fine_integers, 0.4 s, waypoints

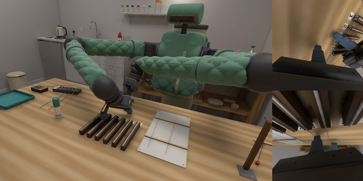R 637 -46 22, -65 15 -74, 2 -98 -21, 0. L 579 -104 28, 48 -2 -88, 86 19 47, 0. Camera 1138 262 382, -80 -45 -39, -51 86 7
63662,-4611,2170,-27657,-1317,10207,0,57904,-10425,2817,17273,20919,4216,0

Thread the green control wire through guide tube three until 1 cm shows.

63676,-4559,2154,-27453,-689,10278,8,58134,-10695,2664,16708,21131,4829,0
